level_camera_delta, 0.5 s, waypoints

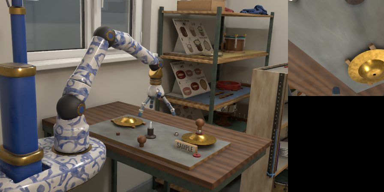R 69 464 1606, 1 100 0, -94 1 35, 142, tips 0 -98 137, 84 49 137, -84 49 137. Base. Camera 1433, 1 23 97, 100 -3 0

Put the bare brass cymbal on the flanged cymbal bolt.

R404518568500527501500t500501500i500500501m500499500
